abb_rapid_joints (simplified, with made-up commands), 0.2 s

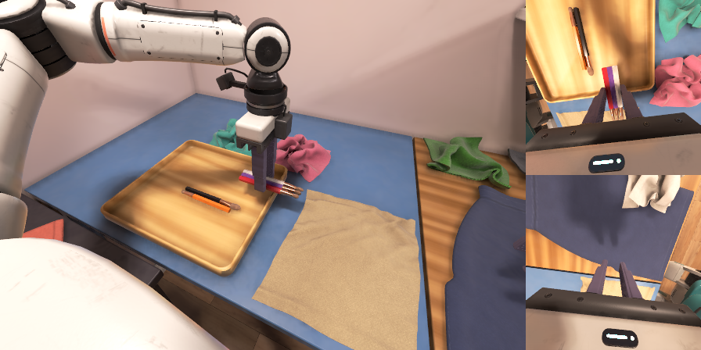R joints 119 40 -108 96 112 -90 -44, 467 -199 110, 0 0 -100, -99 -12 0, 28. L joints 119 47 -112 106 109 -85 -29, 440 227 69, 0 0 -100, 99 12 0, 34. Torso joints 202. Base. Head 32 42. Camera 141 44 397, 63 39 -67, 53 -85 0
T_ROB_R: MoveAbsJ [119.3,40.0,-107.6,96.4,112.0,-89.8,-44.1], v10, fine, tool0;
T_ROB_R: g_MoveTo 28.4;
T_ROB_L: MoveAbsJ [119.1,47.4,-112.1,106.0,108.6,-85.2,-29.1], v10, fine, tool0;
T_ROB_L: g_MoveTo 33.6;
Set_torso [201.6];
Set_base [0.0,0.0,0.0];
Set_head [32.0,42.0];

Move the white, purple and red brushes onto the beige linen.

T_ROB_R: MoveAbsJ [119.3,40.1,-107.6,96.4,112.0,-89.7,-44.1], v10, fine, tool0;
T_ROB_L: MoveAbsJ [118.4,40.8,-111.4,105.1,110.2,-82.8,-24.1], v300, fine, tool0;
T_ROB_L: g_MoveTo 31.6;
Set_head [32.1,42.0];
